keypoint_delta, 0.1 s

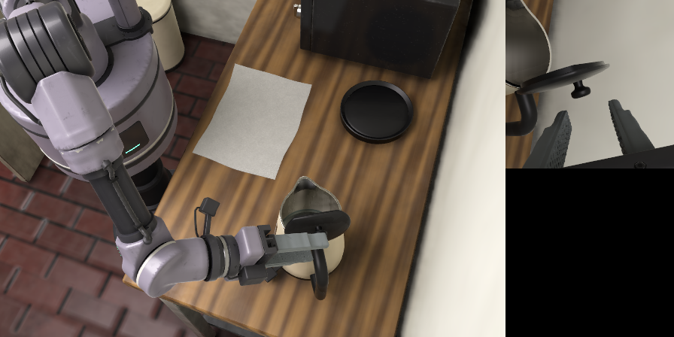R 40 808 271, 87 44 21, 43 -90 11, 46. Camera 1100, -6 88 46, 100 7 0

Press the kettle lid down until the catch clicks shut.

R498501519
